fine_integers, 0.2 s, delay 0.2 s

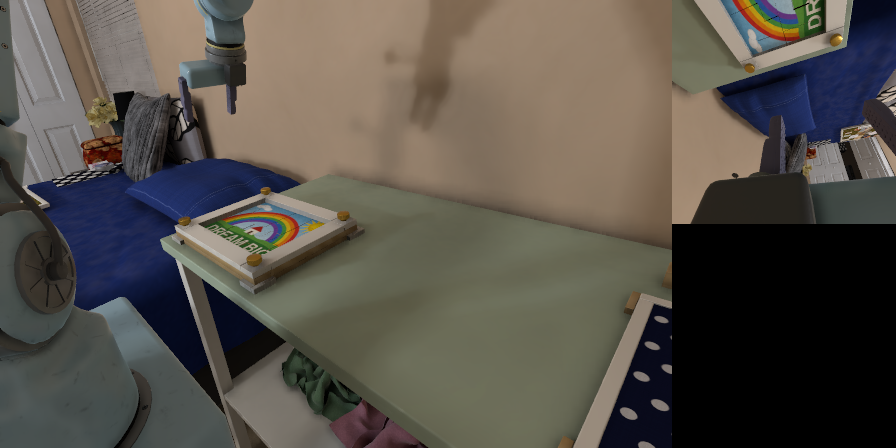R 472 299 261, 3 37 -93, -100 9 0, 72. Base. Camera 106 -381 341, 60 67 -42, 71 -70 -10
47180,29913,26069,-19153,20951,3730,7200,0,0,0

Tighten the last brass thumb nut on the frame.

52180,25849,26077,-18772,20535,4266,7200,-4,3,0
